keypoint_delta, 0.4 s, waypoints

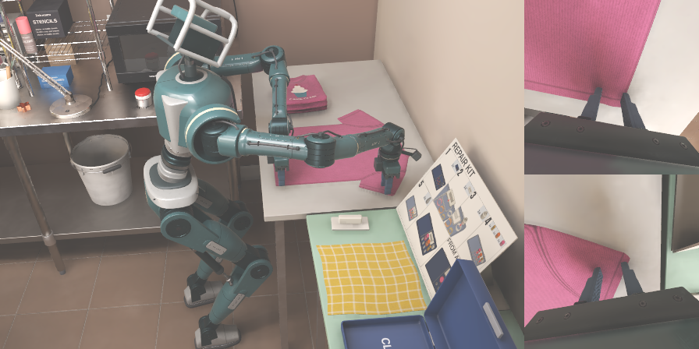R 355 1159 1421, -1 100 -1, 7 -1 -100, 35. L 7 1159 1489, 0 100 1, 6 1 -100, 35. Base. Camera 1973, -3 61 79, 100 5 0

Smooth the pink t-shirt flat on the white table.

R501504503499500486497500512 L502503504497500513499500487 B500500500
